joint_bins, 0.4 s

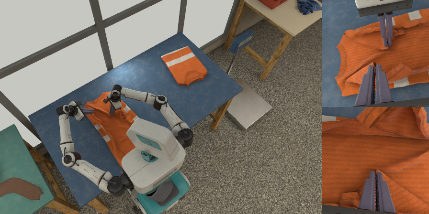R joints 80 11 -71 57 -96 86 -43, 587 -10 47, 2 30 -95, 100 -5 0, 3. L joints 85 27 -67 55 -76 84 -64, 628 114 146, 8 -59 -81, -100 -2 -8, 4. Torso joints 277. Base. Camera -298 249 1684, 38 -31 -87, -60 -80 3

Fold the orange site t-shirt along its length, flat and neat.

130 127 132 131 125 118 148 0 128 128 128 128 128 128 128 12 128 128 128 128
